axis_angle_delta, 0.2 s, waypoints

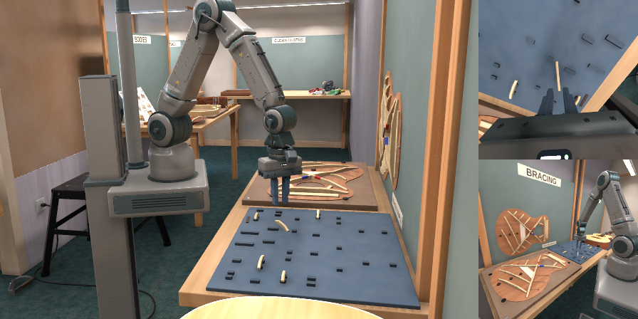R 360 -271 82, 0 2 -100, -97 -23 0, 18. Base. Camera 134 -1399 482, 10 97 -24, 99 -11 -3

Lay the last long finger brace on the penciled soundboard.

position: 0.2 -0.5 -1.4; rotation: -0.58 0.60 0.56 0.5
base: 0.0 0.0 0.0
